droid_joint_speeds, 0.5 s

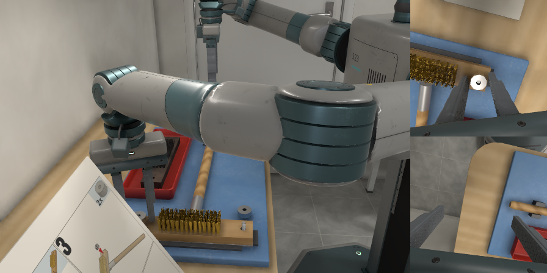R joints 106 66 -81 125 -70 105 -106, 444 -346 169, 0 0 -100, 20 98 0, 128. L joints 101 32 -100 85 -80 86 150, 680 187 61, 0 0 -100, 99 13 0, 38. Torso joints 554. Camera 613 765 505, -11 -89 -44, -99 14 -4

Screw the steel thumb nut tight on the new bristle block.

[0.00, 0.00, 0.00, 0.00, 0.00, 0.00, 0.00, 0.00, 0.00, 0.00, 0.00, 0.00, 0.00, 0.00, 0.01, 0.87, 0.000]
